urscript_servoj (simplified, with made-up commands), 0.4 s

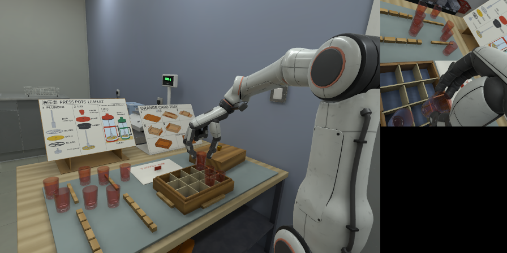R joints 33 -4 106 13 86 -112, 495 -124 1005, 0 0 -100, 72 69 0, 36, tips 21 38 177, 33 96 178, 9 95 178, -14 61 80, -31 60 72. Torso joints 370. Base. Camera 4 405 1278, 71 -66 -23, -67 -74 6
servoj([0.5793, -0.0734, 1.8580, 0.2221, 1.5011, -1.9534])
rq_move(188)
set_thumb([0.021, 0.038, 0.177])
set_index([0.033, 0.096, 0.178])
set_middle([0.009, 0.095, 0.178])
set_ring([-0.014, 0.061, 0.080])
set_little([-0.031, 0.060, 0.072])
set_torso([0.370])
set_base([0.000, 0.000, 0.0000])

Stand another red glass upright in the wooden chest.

servoj([0.5820, -0.0547, 1.8953, 0.2540, 1.4557, -1.9707])
rq_move(215)
set_thumb([0.022, 0.050, 0.174])
set_index([0.032, 0.090, 0.177])
set_middle([0.009, 0.091, 0.176])
set_ring([-0.014, 0.061, 0.079])
